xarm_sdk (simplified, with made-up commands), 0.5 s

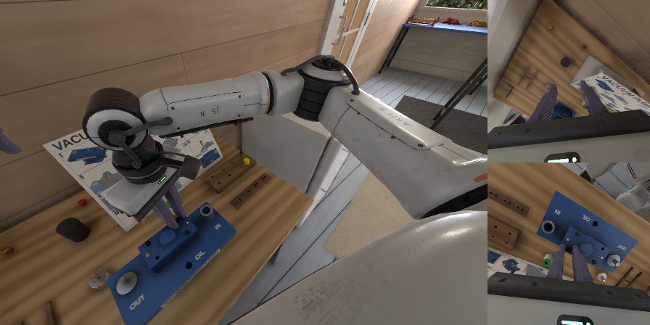R 382 27 934, 0 0 -100, -66 75 0, 17. L 540 282 1087, 0 0 -100, 91 -41 0, 54. Base. Camera 143 -34 1313, 63 -29 -72, -42 -91 0
right.set_servo_cartesian([381.6, 26.5, 933.9, 179.9, 0.0, -138.4])
right.set_gripper_position(116)
left.set_servo_cartesian([539.6, 282.1, 1087.3, 180.0, 0.1, 65.6])
left.set_gripper_position(362)
base.move(0.0, 0.0, 0.0)

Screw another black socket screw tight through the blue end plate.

right.set_servo_cartesian([381.8, 26.3, 933.9, 179.9, 0.0, -138.3])
right.set_gripper_position(3)
left.set_servo_cartesian([539.6, 282.1, 1087.4, 180.0, 0.1, 65.7])
base.move(-0.2, 0.0, 0.0)
